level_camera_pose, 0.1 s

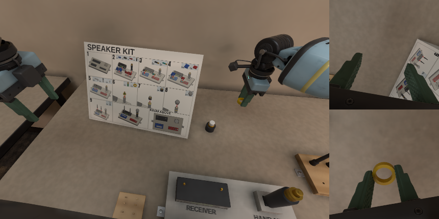R 315 398 401, 0 100 0, 16 0 99, 34. L -319 269 251, 0 100 0, 13 0 99, 69. Base. Camera 480, 0 75 66, 100 0 0
R579600350500600500516500599034 L420567313500600500513500599069 B500500500

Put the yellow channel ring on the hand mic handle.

R578599350500600500516500599000 L420567312500600500513500599069 B466528501
